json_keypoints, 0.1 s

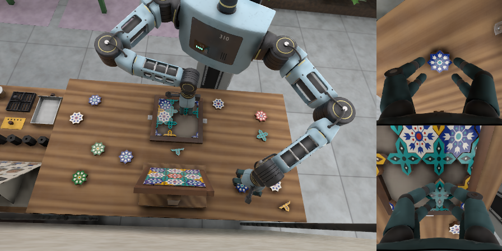R 283 -13 47, 0 0 -100, -91 -42 0, 12, tips 19 -13 130, 19 15 131, -19 15 131, -19 -14 131. L 476 355 50, 0 0 -100, -3 -100 0, 52, tips 19 34 131, 19 -34 131, -19 -34 131, -19 34 131. Base. Camera 733 147 897, -41 -12 -91, -44 89 8
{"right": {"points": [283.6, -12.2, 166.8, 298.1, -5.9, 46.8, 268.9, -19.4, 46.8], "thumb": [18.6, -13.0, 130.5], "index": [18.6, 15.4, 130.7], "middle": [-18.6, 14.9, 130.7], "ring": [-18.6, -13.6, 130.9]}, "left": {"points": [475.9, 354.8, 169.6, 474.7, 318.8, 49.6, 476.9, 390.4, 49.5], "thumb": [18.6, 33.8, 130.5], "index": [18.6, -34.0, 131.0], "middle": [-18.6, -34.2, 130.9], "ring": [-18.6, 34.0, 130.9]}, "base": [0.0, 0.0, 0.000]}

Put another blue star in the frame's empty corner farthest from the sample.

{"right": {"points": [283.7, -13.3, 166.3, 292.6, -9.4, 46.3, 274.5, -17.8, 46.3], "thumb": [18.6, -3.4, 127.0], "index": [18.6, 1.2, 125.1], "middle": [-18.6, 0.6, 125.1], "ring": [-18.6, 0.9, 124.6]}, "left": {"points": [475.8, 353.5, 169.1, 474.8, 317.3, 49.2, 476.9, 389.2, 49.1], "thumb": [18.6, 34.0, 130.5], "index": [18.6, -34.1, 131.0], "middle": [-18.6, -34.1, 130.9], "ring": [-18.6, 34.1, 130.9]}, "base": [0.0, -0.1, 0.000]}
